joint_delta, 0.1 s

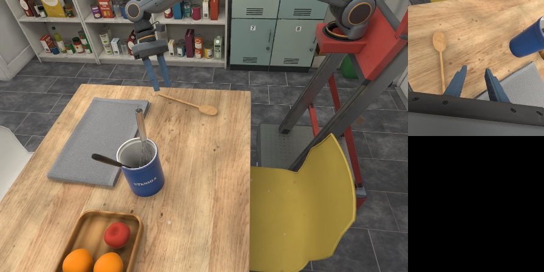R joints -10 61 54 33 81 -146, 740 275 144, -30 49 -82, 59 77 24, 46. Torso joints 606. Camera 452 1080 779, 11 -66 -74, -99 -12 -4

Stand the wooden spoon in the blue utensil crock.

R493485518412466487500
